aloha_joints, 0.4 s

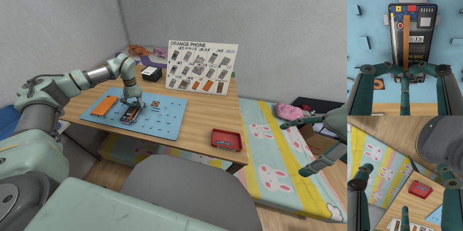R joints 113 67 -86 130 -113 130 109, 334 -308 198, 0 0 -100, 0 100 0, 142, tips 0 -82 147, 71 41 147, -71 41 147. L joints 82 54 -81 93 -132 113 121, 516 348 33, -1 0 -100, -51 86 0, 19, tips 0 18 132, 15 -9 132, -15 -9 132. Torso joints 245. Base. Camera 101 20 499, 64 17 -75, 26 -97 0
[1.431, 0.945, -1.417, 1.615, -2.301, 1.977, 2.119, 0.13, 0.000, 0.018, 0.132, 0.015, -0.009, 0.132, -0.015, -0.009, 0.132, 1.972, 1.168, -1.493, 2.265, -1.977, 2.269, 1.906, 1.00, 0.000, -0.082, 0.147, 0.071, 0.041, 0.147, -0.071, 0.041, 0.147, 0.245, 0.000, 0.000, 0.000]

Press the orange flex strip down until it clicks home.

[1.428, 0.974, -1.412, 1.669, -2.300, 1.984, 2.140, 0.07, 0.000, 0.013, 0.132, 0.011, -0.007, 0.132, -0.011, -0.007, 0.132, 1.972, 1.168, -1.493, 2.266, -1.977, 2.269, 1.906, 1.00, 0.000, -0.082, 0.147, 0.071, 0.041, 0.147, -0.071, 0.041, 0.147, 0.245, 0.000, 0.000, 0.000]
